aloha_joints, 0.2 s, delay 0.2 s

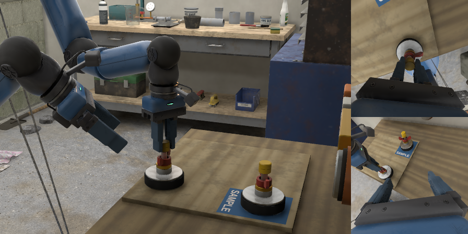R joints 28 -5 128 37 -93 140, 478 -273 1018, 63 35 -69, 44 -89 -5, 94. L joints -31 27 78 0 -106 170, 520 -51 913, 0 0 -100, -66 -75 0, 26. Torso joints 728. Camera 781 -1082 1331, -21 93 -31, 98 22 0
[-0.544, 0.478, 1.365, 0.002, -1.846, 2.969, 0.27, 0.484, -0.083, 2.243, 0.648, -1.629, 2.437, 1.00, 0.728]

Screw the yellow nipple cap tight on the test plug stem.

[-0.545, 0.476, 1.362, 0.003, -1.841, 2.752, 0.01, 0.485, -0.083, 2.242, 0.649, -1.629, 2.437, 1.00, 0.728]
